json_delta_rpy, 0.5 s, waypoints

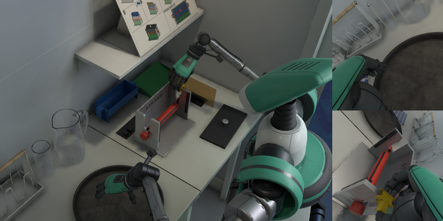R 468 -369 173, 19 -5 -98, 27 96 0, 32, tips 15 21 124, 21 69 125, 4 69 126, -12 63 122, -28 65 110. L 502 205 120, 0 0 -100, -100 0 0, 96, tips 15 12 123, 21 -106 124, 4 -106 125, -13 -107 122, -28 -104 102. Base. Camera 130 990 1360, 20 -69 -69, -94 -33 6

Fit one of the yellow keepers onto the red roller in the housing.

{"right": {"position": {"x": -0.6, "y": -0.3, "z": -35.3}, "rotation": {"roll": 0.1, "pitch": -0.2, "yaw": 0.1}, "grip": 0.18, "thumb": {"thumb_x": 1.0, "thumb_y": 17.9, "thumb_z": -4.0}, "index": {"index_x": -1.1, "index_y": -8.6, "index_z": -2.1}, "middle": {"middle_x": -0.2, "middle_y": -7.1, "middle_z": -2.1}, "ring": {"ring_x": 0.0, "ring_y": -2.1, "ring_z": -1.1}, "little": {"little_x": -0.1, "little_y": 0.6, "little_z": 0.0}}, "left": {"position": {"x": 0.0, "y": 0.1, "z": 0.0}}, "base": {"forward": 0.1, "left": 0.0, "turn_left": 0.0}}
